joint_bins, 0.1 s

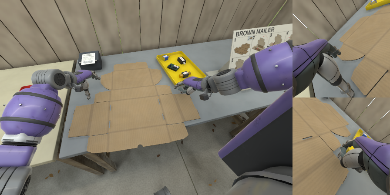R joints 24 104 -41 124 3 -25 99, 397 -397 810, 9 -1 -100, 100 -2 9, 0, tips 33 78 94, 29 110 122, 5 40 64, -10 37 59. L joints 77 10 -39 69 42 -56 -11, 663 -14 829, 14 -12 -98, -74 65 -19, 96, tips 15 12 123, 21 -106 124, 4 -106 125, -13 -107 122. Torso joints 390. Base. Head -30 51. Camera 165 -38 1263, 54 -32 -78, -50 -87 0

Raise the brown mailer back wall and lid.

127 122 126 125 124 127 127 0 128 128 128 128 128 128 128 128 128 128 128 128 125 127 127 126 127 132 127 255 128 128 128 128 128 128 128 128 128 128 128 128 128 128 128 128 128 128
